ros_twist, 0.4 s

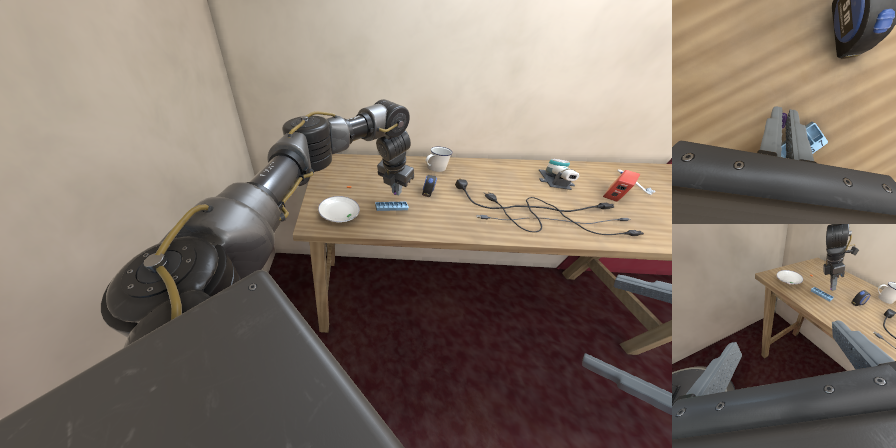R 448 -68 215, 6 92 -38, 93 9 36, 110. L 718 436 39, 37 2 -93, 6 -100 0, 7. Camera 105 63 494, 49 56 -67, 76 -66 0

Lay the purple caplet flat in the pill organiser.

right_twist: {linear: {x: 0.000, y: 0.000, z: 0.000}, angular: {x: 0.00, y: 0.00, z: 0.00}}
right_gripper: {position: 0.110}
left_twist: {linear: {x: -0.063, y: 0.000, z: 0.021}, angular: {x: -0.01, y: 0.03, z: 0.74}}
left_gripper: {position: 0.004}
